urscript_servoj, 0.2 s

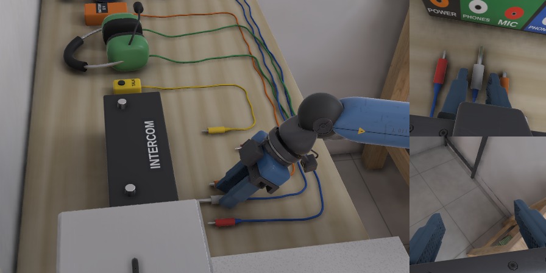R joints -24 -12 118 9 -59 140, 468 -7 127, 61 43 -67, 76 -54 35, 94. L joints 71 3 88 -11 -53 17, 217 712 23, 6 64 -77, 99 -10 -1, 28. Torso joints 780. Base. Camera -428 942 772, 71 -20 -67, -23 -97 4
servoj([-0.4228, -0.2092, 2.0674, 0.1624, -1.0307, 2.4375]) # right
rq_move(0) # right
servoj([1.2352, 0.0539, 1.5404, -0.1939, -0.9236, 0.2933]) # left
rq_move(178) # left
set_torso([0.780])
set_base([0.000, 0.000, 0.0000])

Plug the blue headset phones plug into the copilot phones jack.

servoj([1.2379, 0.0679, 1.5070, -0.1946, -0.9038, 0.2947]) # left
set_base([0.000, 0.000, 0.0001])
